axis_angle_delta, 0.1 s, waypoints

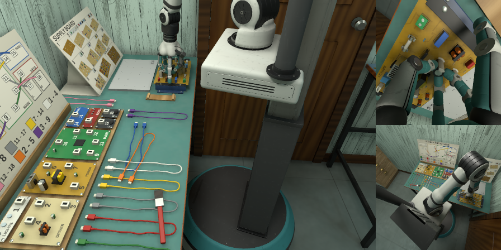R 422 -183 841, 2 0 -100, 100 3 2, 16, tips 0 -15 146, 89 -29 146, 9 13 146, -9 13 146, -96 -31 143. Base. Camera -31 914 1461, 24 -74 -62, -95 -32 1

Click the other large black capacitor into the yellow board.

position: 0.0 0.0 -0.2; rotation: 0.52 0.85 -0.01 0.3; gripper: 0.1; thumb: 0.0 2.1 -1.3; index: 0.1 0.0 0.0; middle: -1.1 -1.6 -1.1; ring: 1.2 -1.5 -1.1; little: 0.0 0.0 0.0
base: 0.0 0.0 0.0
